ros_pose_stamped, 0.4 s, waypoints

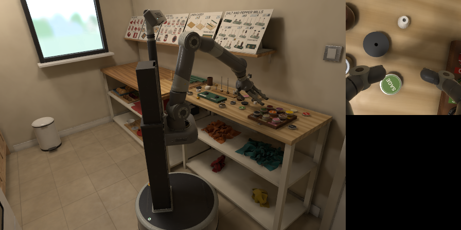R 561 215 61, 33 15 -93, 61 -78 9, 53, tips 0 -39 162, 30 122 159, 0 37 164, -30 124 157. Base. Camera 3 -1243 675, 2 91 -42, 100 -5 -8
pose: {position: {x: 0.5610, y: 0.2150, z: 0.0612}, orientation: {x: -0.926, y: -0.328, z: -0.185, w: 0.017}}
gripper: {position: 0.0528}
thumb: {thumb_x: 0.0000, thumb_y: -0.0391, thumb_z: 0.1616}
index: {index_x: 0.0303, index_y: 0.1223, index_z: 0.1592}
middle: {middle_x: 0.0000, middle_y: 0.0369, middle_z: 0.1638}
ring: {ring_x: -0.0303, ring_y: 0.1245, ring_z: 0.1573}
base: {forward: 0.0000, left: 0.0000, turn_left: 0.000}

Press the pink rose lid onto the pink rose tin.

pose: {position: {x: 0.6007, y: 0.3581, z: 0.0608}, orientation: {x: -0.953, y: -0.136, z: -0.270, w: -0.008}}
gripper: {position: 0.0530}
thumb: {thumb_x: 0.0000, thumb_y: -0.0384, thumb_z: 0.1613}
index: {index_x: 0.0303, index_y: 0.1257, index_z: 0.1559}
middle: {middle_x: 0.0000, middle_y: 0.0370, middle_z: 0.1637}
ring: {ring_x: -0.0303, ring_y: 0.1239, ring_z: 0.1572}
